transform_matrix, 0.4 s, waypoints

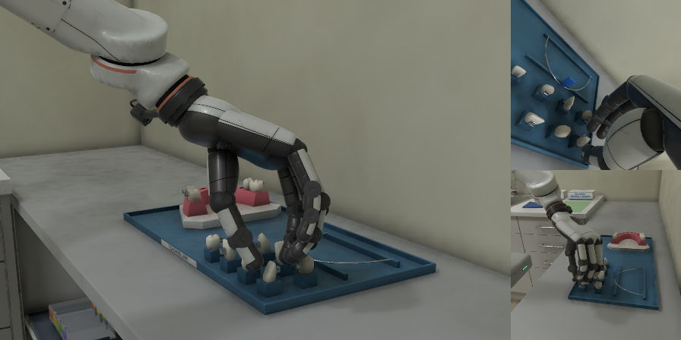R 544 -134 917, -3 -32 -95, 97 -25 5, 21, tips 21 45 177, 30 88 178, 6 87 178, -18 89 173, -40 92 155. Base. Camera 154 -773 1159, 49 85 -19, 86 -51 -2
matrix: 0.252 0.967 -0.029 0.544 0.914 -0.247 -0.323 -0.134 -0.319 0.055 -0.946 0.917; gripper: 0.021; thumb: 0.021 0.045 0.177; index: 0.030 0.088 0.178; middle: 0.006 0.087 0.178; ring: -0.018 0.089 0.173; little: -0.040 0.092 0.155
base: 0.000 0.000 0.000

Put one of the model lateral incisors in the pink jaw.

matrix: 0.251 0.968 -0.027 0.544 0.914 -0.246 -0.323 -0.134 -0.319 0.056 -0.946 0.905; little: -0.039 0.093 0.155
